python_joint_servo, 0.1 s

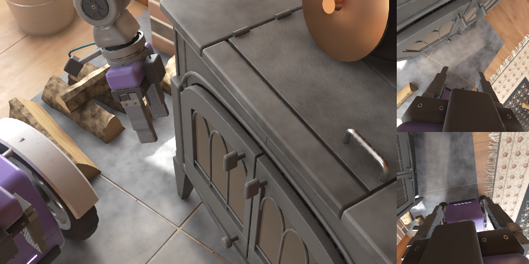R joints -29 55 -20 108 -6 24 22, 429 -56 704, 0 0 -100, 0 -100 0, 94. L joints 29 51 -7 130 -11 -28 3, 363 283 615, 38 -7 -92, 42 -87 24, 63. Torso joints 116. Camera 814 -148 1329, -41 49 -77, 79 62 -2
right.servo_j([-0.499, 0.965, -0.357, 1.890, -0.109, 0.417, 0.377])
right.gripper.move(0.094)
left.servo_j([0.505, 0.889, -0.124, 2.266, -0.186, -0.492, 0.048])
left.gripper.move(0.063)
torso.move(0.116)

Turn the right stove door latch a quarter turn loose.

right.servo_j([-0.452, 0.937, -0.365, 1.917, -0.127, 0.402, 0.337])
left.servo_j([0.610, 1.032, -0.026, 2.240, -0.189, -0.765, 0.138])
